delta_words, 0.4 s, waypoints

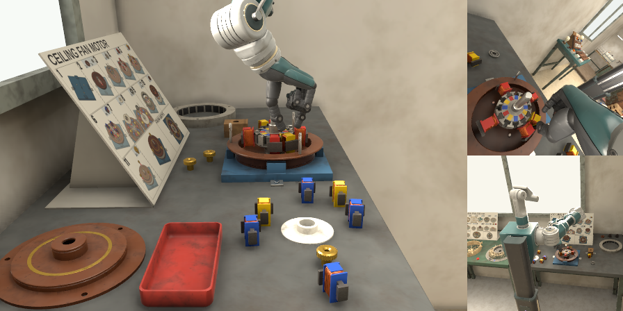R 101 232 810, 3 100 2, 91 -3 41, 11, tips 15 29 123, 15 64 125, 7 45 63, -10 42 56, -22 42 51. Base. Camera 332, -1 34 94, 100 4 0

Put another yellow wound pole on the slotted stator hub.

R right 48 down 27 near 122 tipnear 8 cw 23 open 10t500493501i500508500m499499511r500499508l501497509 B500500500
